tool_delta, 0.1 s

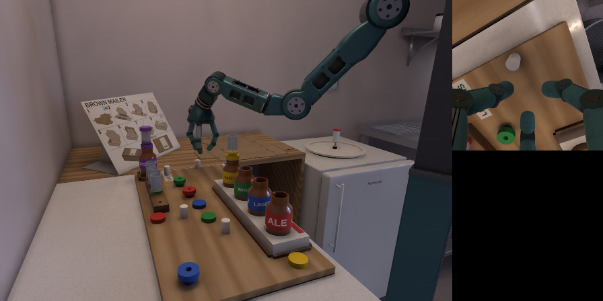R -87 295 1028, 0 100 0, 81 0 -59, 38, tips 0 -27 152, 24 14 152, -24 14 153. Base. Camera 1314, 0 28 96, 100 0 0

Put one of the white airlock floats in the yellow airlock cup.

R511471529500500500499t500500500i499500500m500500500 B500500500
